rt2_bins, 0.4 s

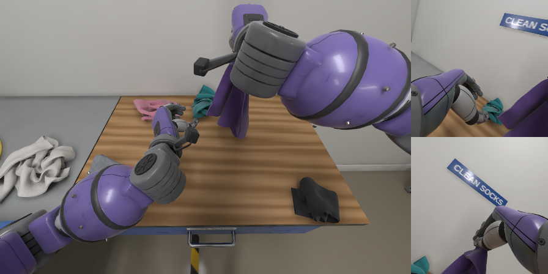R 579 -74 1144, 70 -5 -71, 71 -6 71, 0, tips 15 43 125, 21 50 125, 3 53 126, -12 44 120. L 502 49 993, 72 -49 -49, -65 -73 -22, 36, tips 15 -21 124, 21 -72 125, 4 -73 125, -13 -73 122. Base. Head 0 50. Camera 166 0 1302, 64 0 -77, 0 -100 0

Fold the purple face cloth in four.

0 128 128 128 128 128 128 255 128 128 128 128 128 128 128 128 128 128 128 128 130 119 130 117 128 140 158 128 128 128 128 128 128 128 128 128 128 128 128 128 128 128 128 128
